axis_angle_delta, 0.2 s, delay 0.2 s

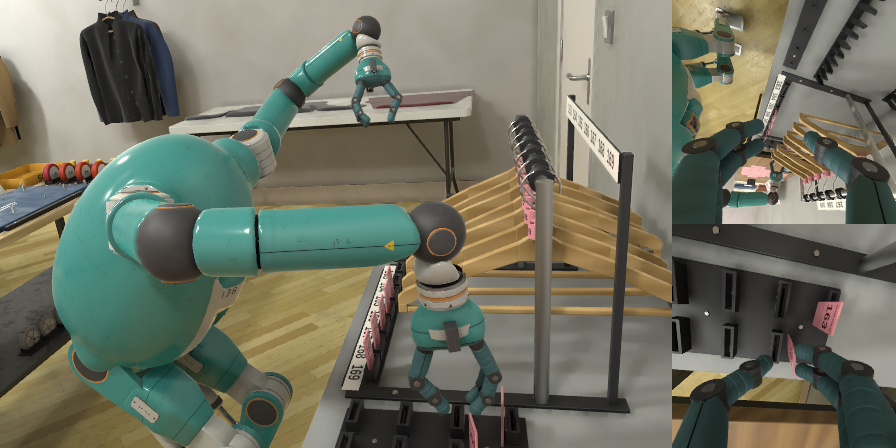R 624 -391 66, 8 2 -100, 97 25 8, 22, tips 0 -20 146, 12 19 147, -12 19 147. L 391 357 305, 16 -52 -84, 95 32 -1, 42, tips 0 30 145, 12 -29 147, -12 -29 146. Base. Camera 686 -1037 547, -28 90 -33, 96 26 -10

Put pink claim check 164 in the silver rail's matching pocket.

right position: 2.0 -1.2 -0.2; rotation: -0.60 -0.50 0.63 0.6; gripper: 2.2; thumb: 0.0 0.0 0.0; index: 0.0 0.0 0.0; middle: 0.0 0.0 0.0
left position: 0.0 0.0 0.0; gripper: 4.1; thumb: 0.0 0.0 0.0; index: 0.0 0.1 0.0; middle: 0.0 0.0 0.0
base: 0.0 0.0 0.0
